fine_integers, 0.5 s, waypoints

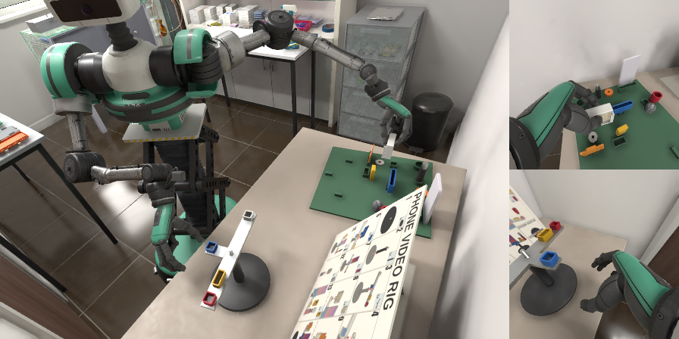R 486 198 82, 21 54 -82, 93 -36 0, 72, tips 15 3 124, 24 90 126, 6 91 125, -10 40 66, -21 39 60. L 127 774 128, 47 -17 -87, -34 -94 0, 15, tips 15 -32 124, 24 -61 125, 7 -62 125, -10 -41 57, -22 -40 52. Base. Camera 869 474 721, -73 -14 -68, -7 99 -12
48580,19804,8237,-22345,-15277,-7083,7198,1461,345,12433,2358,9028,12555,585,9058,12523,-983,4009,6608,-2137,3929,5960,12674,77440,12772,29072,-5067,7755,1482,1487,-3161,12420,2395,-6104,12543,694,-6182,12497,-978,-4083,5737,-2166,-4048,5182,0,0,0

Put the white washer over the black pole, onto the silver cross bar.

48600,19740,8244,-22339,-15272,-7084,7224,1428,374,12447,2356,9047,12553,584,9076,12524,-950,4023,6571,-2067,3935,5884,17022,67002,11997,29025,-5106,7780,43,1591,-4538,11981,2269,-5431,12271,636,-5457,12217,-1072,-4253,5567,-2133,-4059,5160,8,-1,-3
